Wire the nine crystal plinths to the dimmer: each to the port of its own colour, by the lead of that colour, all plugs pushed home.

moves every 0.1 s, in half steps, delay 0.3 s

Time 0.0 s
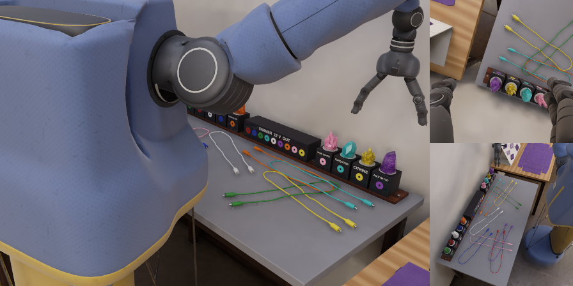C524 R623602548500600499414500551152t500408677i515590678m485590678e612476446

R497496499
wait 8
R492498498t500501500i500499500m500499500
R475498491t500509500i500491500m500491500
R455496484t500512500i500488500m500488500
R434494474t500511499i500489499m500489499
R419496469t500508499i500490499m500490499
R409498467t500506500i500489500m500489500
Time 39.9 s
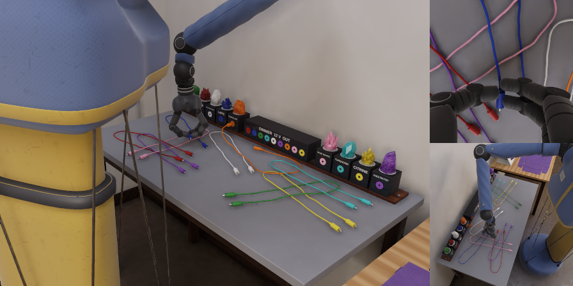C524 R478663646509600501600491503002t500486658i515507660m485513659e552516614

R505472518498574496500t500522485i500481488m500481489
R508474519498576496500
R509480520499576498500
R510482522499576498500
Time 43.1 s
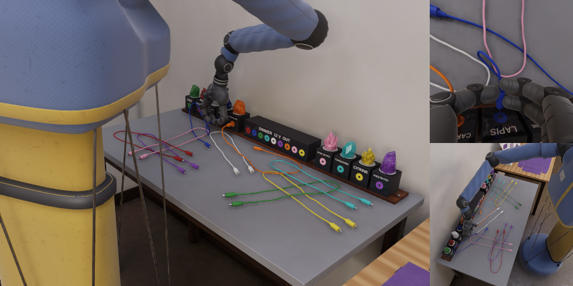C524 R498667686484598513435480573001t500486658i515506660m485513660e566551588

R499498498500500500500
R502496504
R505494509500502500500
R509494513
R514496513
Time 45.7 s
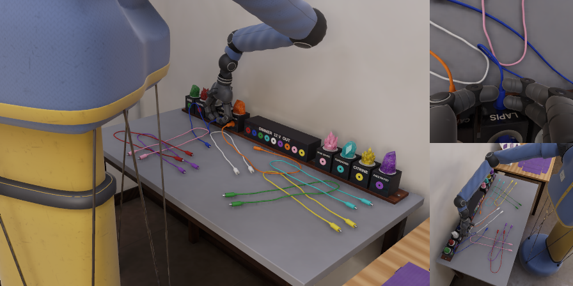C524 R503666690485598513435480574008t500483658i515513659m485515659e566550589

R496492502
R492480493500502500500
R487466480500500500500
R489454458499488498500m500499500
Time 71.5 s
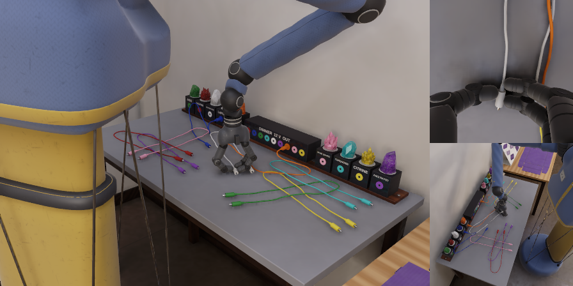C524 R519676595508600502596492526008t500483658i515512660m485515660e596527562

Rt500517490i500487492m500486492
Rt500522485i500482489m500481489
Rt500521486i500482489
hold
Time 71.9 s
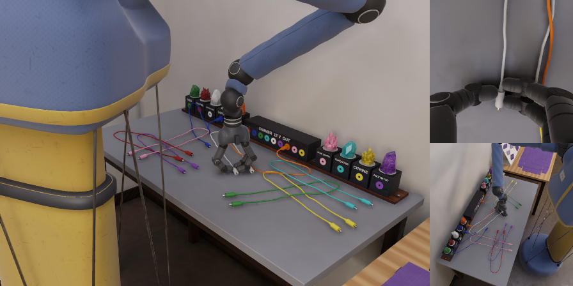C524 R519676595508600502596492526004t500485658i515510660m485513659e596527562

Rt500521486i500482489m500481490
hold
hold
hold
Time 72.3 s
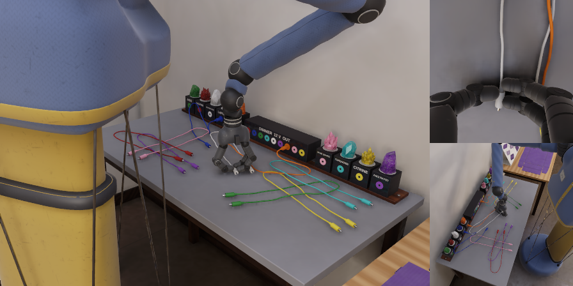C524 R519676595508600502596492526002t500485658i515509659m485512659e596527562

hold
R497478499
R495456498499504498500
R489434506499518498500t500522485i500482489m500481489
R483422514500536500500e501462515
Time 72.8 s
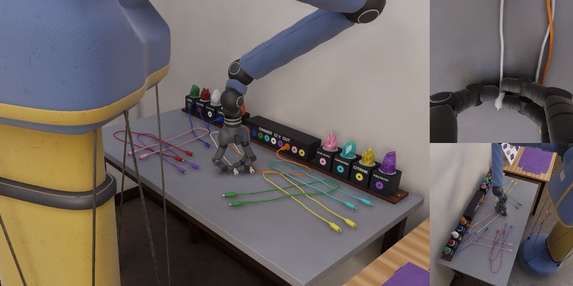C524 R519675595508600502596492526002t500485658i515508659m485512660e596527562

R480424534501554497500e491464534
R473432551501566497500e478472548
R470450562499572498500e470480555
R471468568498574496500e467492557
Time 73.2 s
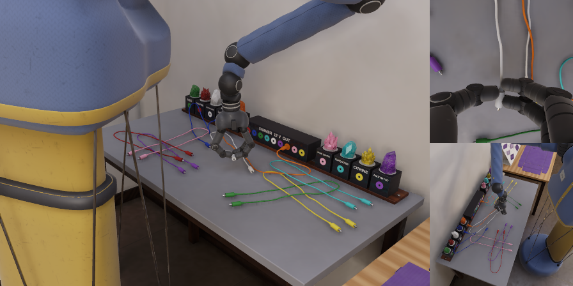C524 R517661597508600501599491507002t500485658i515508660m485512660e597520564

R471482568498576496500
R472490565499576498500
R475494563499576498500
R476496561499574498500e472506536
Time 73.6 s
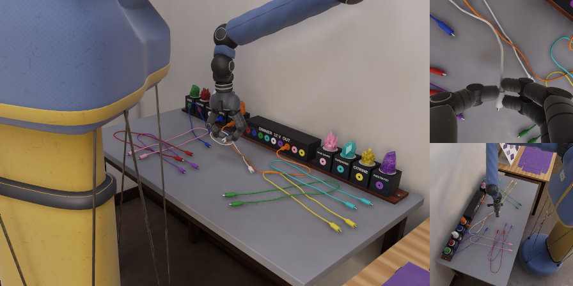C524 R511652611510599496588489453002t500485658i515508660m485512660e590516576

R478496560499574498500e469482544
R479496562499576498500e471488539
R478498560499576498500e478508523
R479498557497576499500
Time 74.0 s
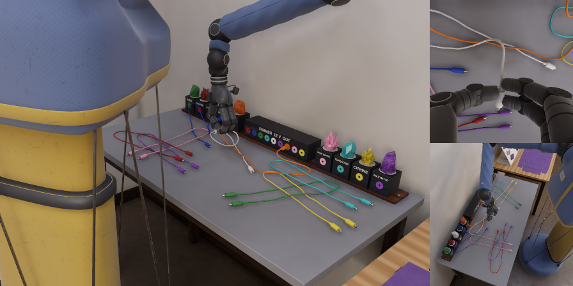C524 R506651627506599489541487410002t500485658i515508660m485512660e581516588

R479496557498578501500
R479498554500578500500
R479498554500576500500
R478498555498576501500
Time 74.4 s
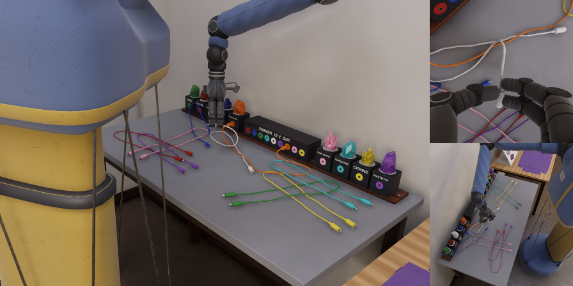C524 R501651640499599485483485403002t500485658i515508660m485512660e577520592

R479496557498576501500e486520508
R479498557498574501500
R479498557500576500500
R479498557500576500500
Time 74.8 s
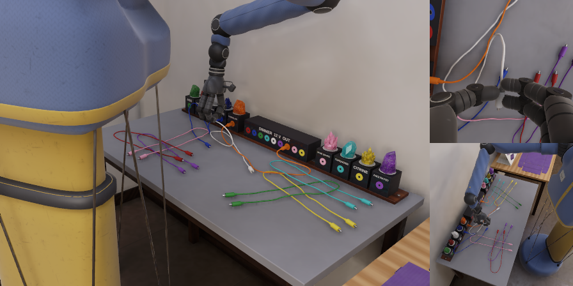C524 R497651653490599486432483429002t500485658i515508660m485512660e574525594

R478496560501574502500
R475498563501576502500
R475500563501576502500
R475502568501576502500e477530508
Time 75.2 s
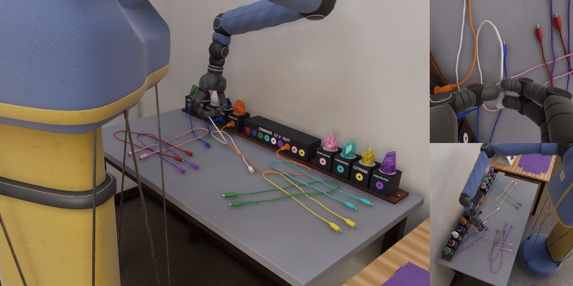C524 R492651667484598493404483478002t500485658i515508660m485512660e570532594

R474508571502574504500e471530513
R476516574501570502500
R482528571503562501500
R489538563503550501500
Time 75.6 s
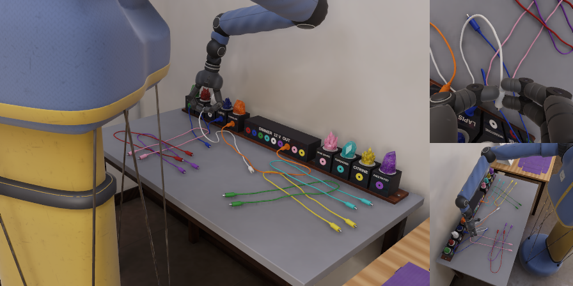C524 R487652683481598503408481535002t500485658i515508660m485512660e565538597

R497542549503534501500e460544510
R501540531504514498500e467536506
R502532517504504498500
R503522510
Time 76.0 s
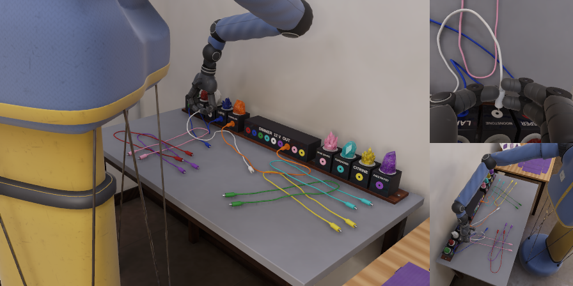C524 R485659696482598510427480565002t500485658i515508660m485512660e557544600

R500510504
hold
hold
hold
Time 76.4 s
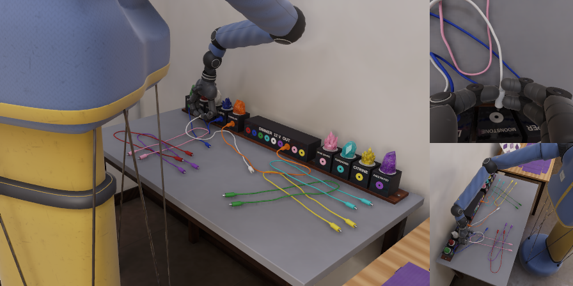C524 R486666700483598511430480568002t500485658i515508660m485512660e552550601

R503496501497498504500
R507496505496498505500
R512496509
R513496511
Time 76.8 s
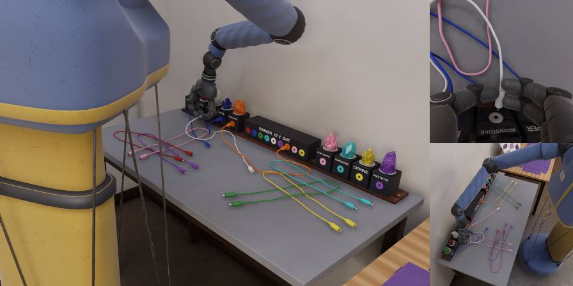C524 R486666700482598511429479568002t500485658i515508660m485512660e552550601

R515496515500500500500
R515496515
R515496515
R514496513
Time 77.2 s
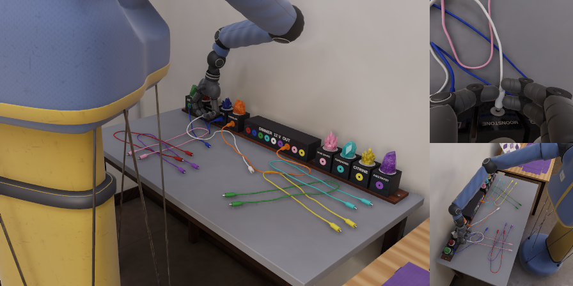C524 R489666703481598509429479568002t500485658i515508660m485512660e551549602

R510496510
R513494511
hold
hold
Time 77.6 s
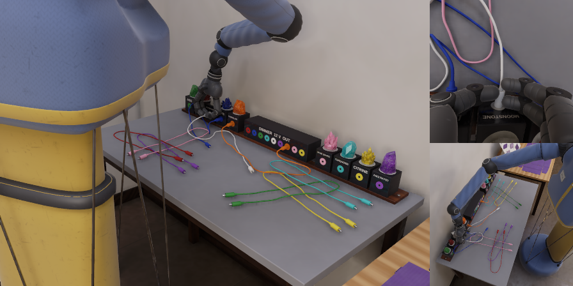C524 R490666704480598509429479568002t500485658i515508660m485511660e550549603

R510494510
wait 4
R506494506
R504494503t500523484m500481489
R502494504t500517489i500488492m500487492
Rt500504496i500501497m500499497
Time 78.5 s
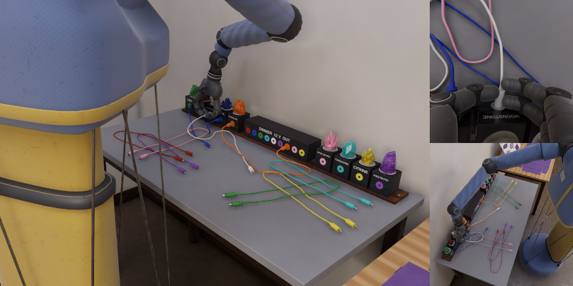C524 R490666704481598509429479568002t500485658i515508660m485511660e550549603

Rt500495500i500510500m500507500
Rt500494500i500511500m500508500
R500496500t500494501i500510501m500508501
Ri500504501m500506501
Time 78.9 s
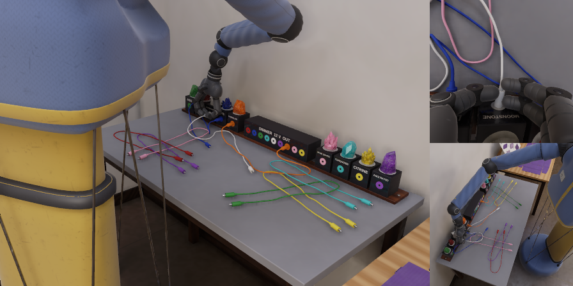C524 R491666704481598510429479568004t500485658i515510659m485513660e551549603

Rt500499500m500505501
R496494497i500499500
R492482489m500502500
R484468475500496500500m500499500
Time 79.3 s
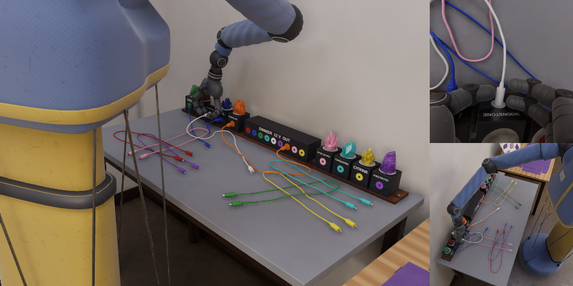C524 R491666705481598510429479568019t500479659i515520660m485520660e551549603

R480458459499480498500m500497500
R477454444499460498500
R480460438499442498500
R484470433498428496500
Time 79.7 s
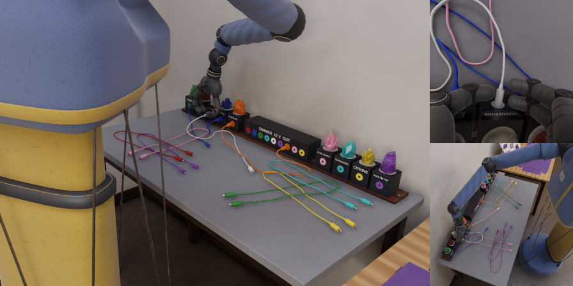C524 R489661701480598509427479565020t500479658i515519660m485522660e555547601

R488480436498424496500
R491488437498422496500e503464514
R494492439498422496500
R495494441500422496500
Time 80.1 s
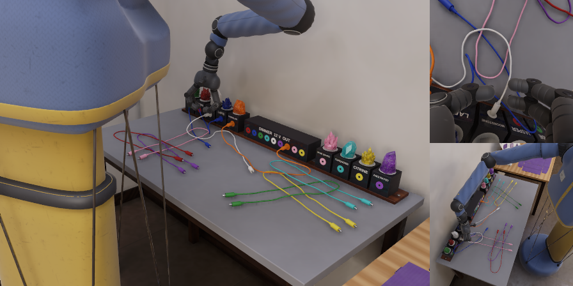C524 R486655689481598502407481533018t500479658i515519660m485520660e559541600

R497496445500424496500
R497496447500422496500e494456522
R497498447501424497500e494442526
R497498449503424496500e495448521
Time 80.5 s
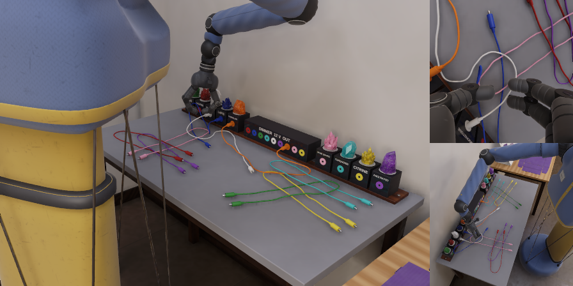C524 R485653675485599492404484476018t500479658i515519660m485520660e560534602

R498500451504424498500e498466513
R497500449502422499500
R498498451502424499500
R497498452504424500500
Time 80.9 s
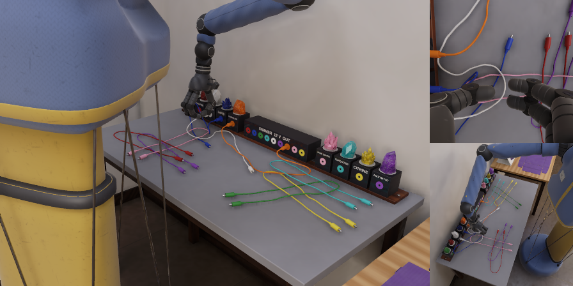C524 R485653664494599488434487426018t500479658i515519660m485520660e560524606

R497500449503424501500
R497500449502424499500
R498498451503424501500e513492491
R498498451503424501500
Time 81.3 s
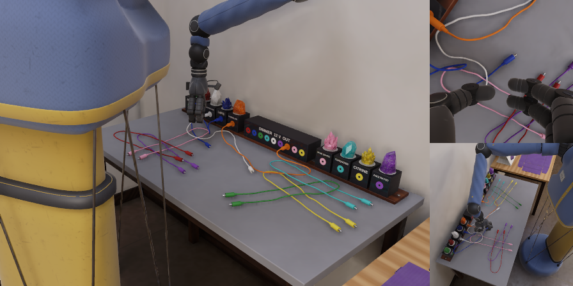C524 R485654653502599490487490401018t500479658i515519660m485520660e561518607

R501500447501424502500
R497500449502424504500
R497500449502424504500
R499498448502424504500e518480488
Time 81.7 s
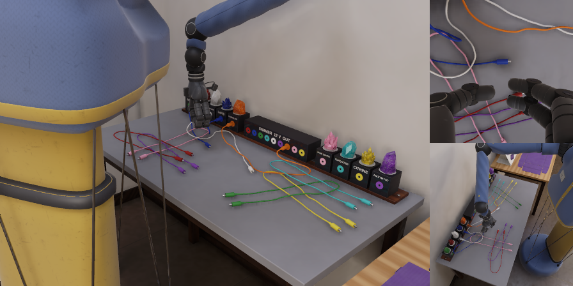C524 R486654641506600495551492414018t500479658i515519660m485520660e564514605

R500500445499424503500
R499500444499422503500
R499500444500426504500
R501500438499424503500
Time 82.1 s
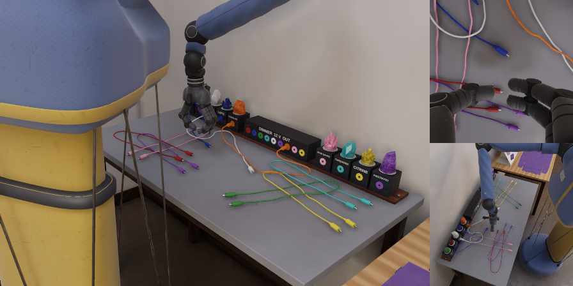C524 R486654631506600499586495450018t500479658i515519660m485520660e567511604

R502504436497424504500e529506470
R501508434497426504500e527512470
R500514429496432502500
R498518433498438501500e526530468
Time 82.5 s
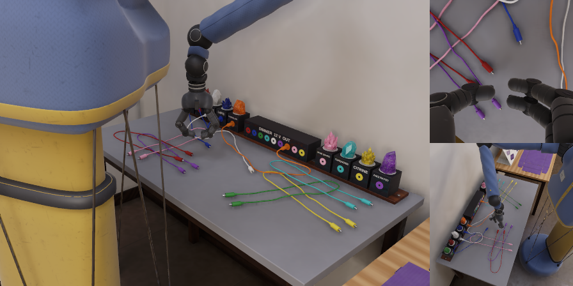C524 R486655616503600502599497514018t500479658i515519660m485520660e573509599

R498530442498456501500e530558454
R500538459498478501500
R499538478
R497528495500498500500
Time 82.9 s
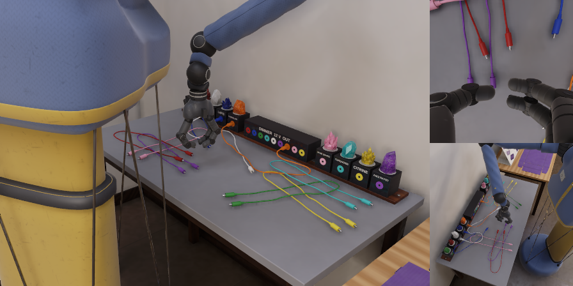C524 R487658603500600501582499557018t500479658i515519660m485520660e576513595

R496514497
hold
hold
hold
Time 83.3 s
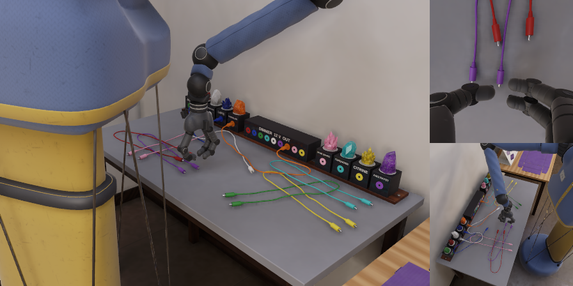C524 R487666598500600500576500565018t500479658i515519660m485520660e577521591

R490506510497502504500
R481516519493504508500
R481528519491504509500
R483532514495502507500
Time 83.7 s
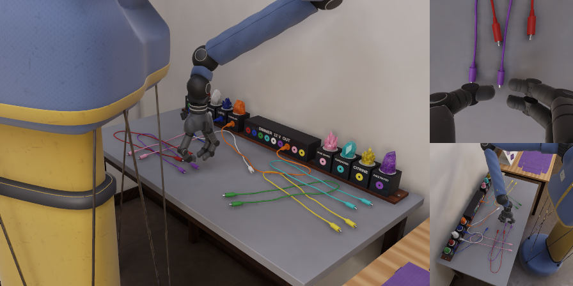C524 R487667597500600500576500565018t500479658i515519660m485520660e577522590

R488528507497502504500
R495518503t500504500i500496500m500496500
R497508499i500495500m500495500
R499502498t500504500i500495500m500495500
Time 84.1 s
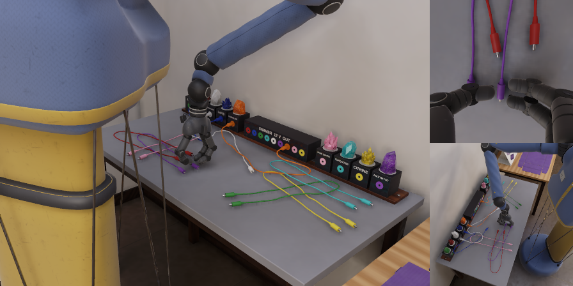C524 R483674602494600495577508563018t500479658i515519660m485520660e576527591

Rt500504500i500495500m500495500
Ri500495500m500495500
Rt500498500i500495500m500500499
Ri500495500m500501500
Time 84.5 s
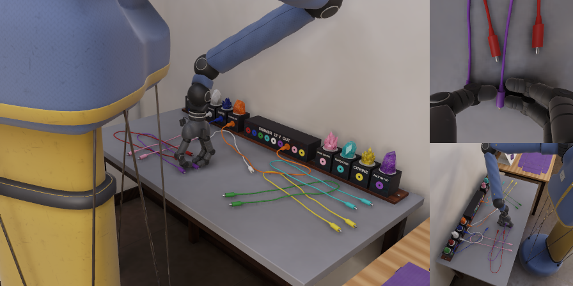C524 R483676602494600494578509562009t500483658i515514660m485515660e575528591

Rt500505498i500497498m500496498
Rt500515493i500491494m500488495
Rt500521487i500486490m500483491
Rm500483491
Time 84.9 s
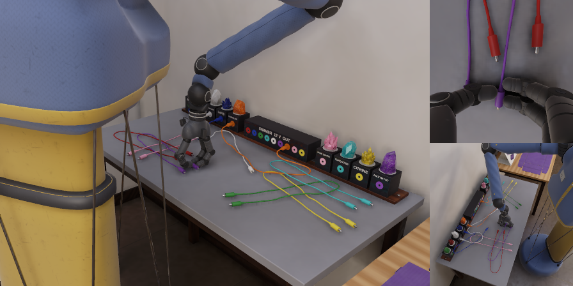C524 R483676602494600494578509562008t500482659i515510661m485514660e575528591

Rt500519488i500485491
R497498499
Rt500516490i500487493m500485492
hold
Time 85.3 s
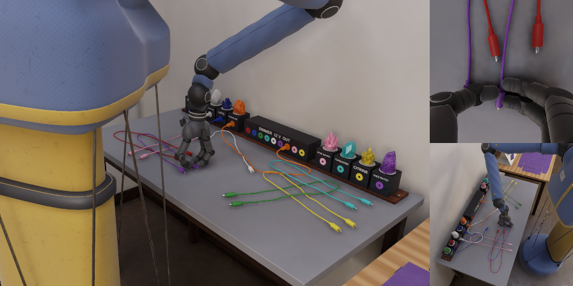C524 R483676602494600494578509562003t500486658i515509659m485512660e575528590

hold
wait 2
R500480500
R501458502500504500500
R506442503499522503500
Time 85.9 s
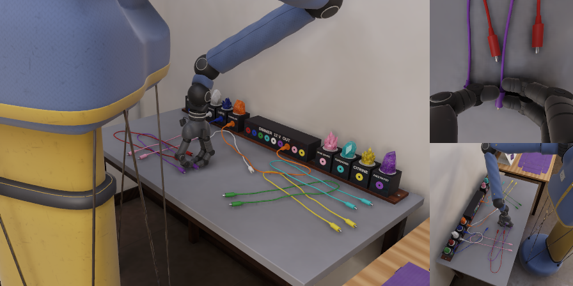C524 R483676602493600494578509562003t500486658i515509660m485512660e575528591

R511436503499542503500
R520438507499558503500t500517489i500486492m500484492e548468454
R527446508498570505500t500519487i500484490m500482490e551470443
R531458511498574505500t500521485i500483489m500481489
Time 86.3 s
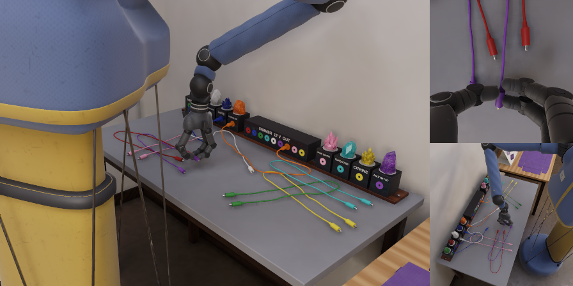C524 R484667603492600495584509553003t500486658i515509660m485512660e579523588

R534466513500576504500t500522484i500482488m500480488
R535474511502576504500
R535480511503574505500
R535484511503574505500e537498434
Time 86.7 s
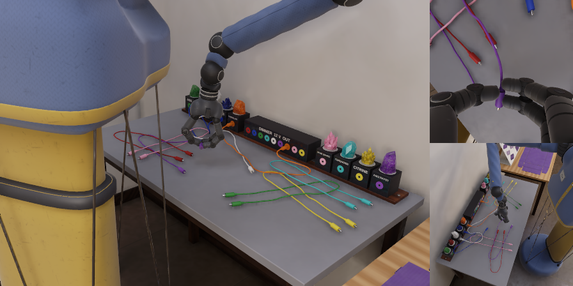C524 R490656605487599500599513502002t500486658i515509660m485512660e589517577

R535488511504574503500e527498449
R533490510504574503500e524504451
R533492510504576503500e521508455
R533494510505574502500e513508466
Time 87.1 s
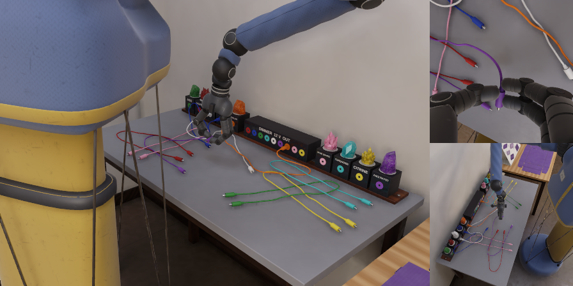C524 R499652608487599510584517448002t500486658i515509660m485512660e598517563

R533496510507574501500e508510473
R533498510506576499500e504510486
R533498510504576500500e495512498
R529498512504576500500e492508511
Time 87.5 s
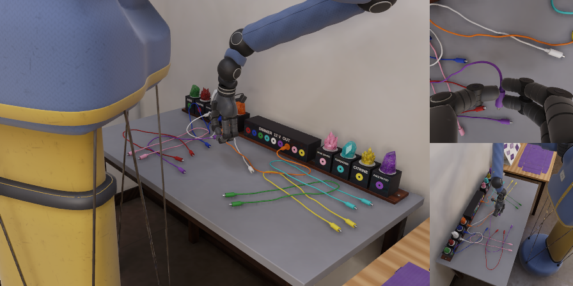C524 R508651611495598520535521409002t500486658i515509660m485512660e602519554

R529498512505576497500
R529496512504574495500
R529498512503574496500
R529498512503572496500
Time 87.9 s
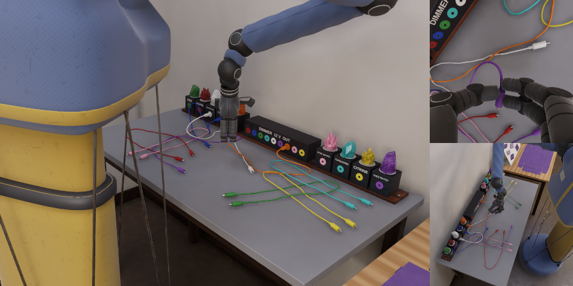C524 R515651613506597523486523404002t500486658i515509660m485512660e601520555

R529498512502572495500e473500551
R529498512501574493500e468482567
R531500515501574493500e460452585
R533502514499574494500e461446580
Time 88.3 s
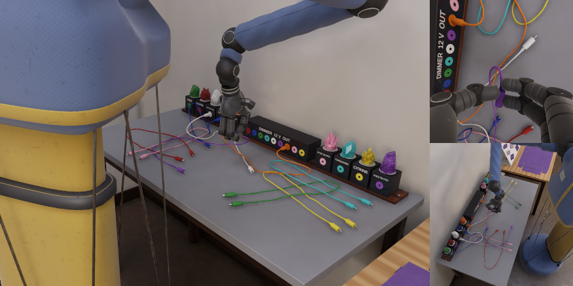C524 R523651616519596518437526427002t500486658i515509660m485512660e597523562

R536500517499576494500e464450567
R539502513499576494500e471468547
R542506514497576495500e474468541
R544510515497574495500e482488526
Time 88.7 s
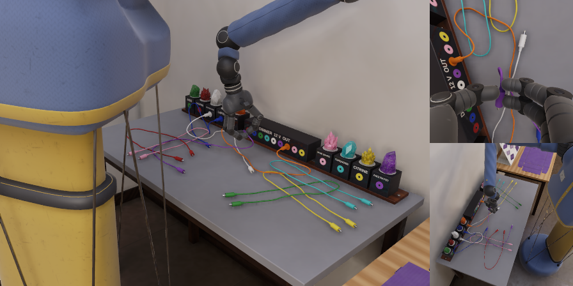C524 R532652619531595502407530479002t500486658i515509660m485512660e588512581

R545512516497574495500e494510506
R548522513495572496500
R551528514496568497500
R545534508498546496500
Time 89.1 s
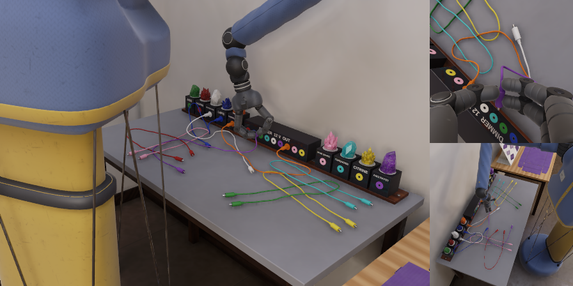C524 R542655622530594483412534532002t500486658i515509660m485512660e584509586

R536536503499522498500
R523532501t500522485i500482489
R513520500502502499500t500520487i500484490m500482490
R506510499t500518488i500486491m500484491
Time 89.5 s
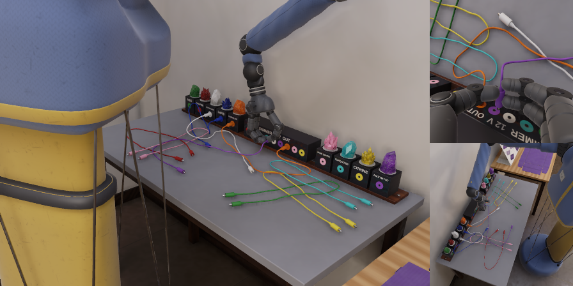C524 R552663624523593470430537561002t500486658i515509660m485512660e584516584

Rt500516489i500487492m500485492
R497498499
hold
hold
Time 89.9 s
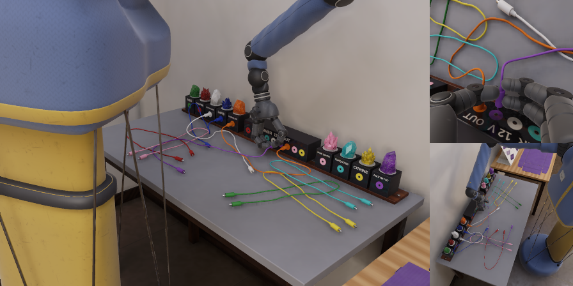C524 R554666624523593470431537562002t500486658i515509660m485512660e584518583

hold
R500496500
R505496502
R510496506
R513496511
R514498513
R515498515
